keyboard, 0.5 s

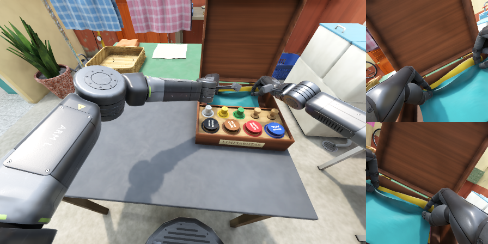R 324 421 533, -24 88 41, 9 -40 91, 0, tips 16 42 124, 16 58 125, 7 45 62, -10 43 56, -22 42 51. L 154 421 552, 31 88 36, -10 41 -91, 0, tips 15 -38 125, 16 -52 126, 6 -45 63, -10 -43 56, -22 -42 51. Base. Head 5 42. Camera 1287, -1 76 65, 100 1 0

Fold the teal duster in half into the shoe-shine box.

R> f2 w4 L> f3 w4
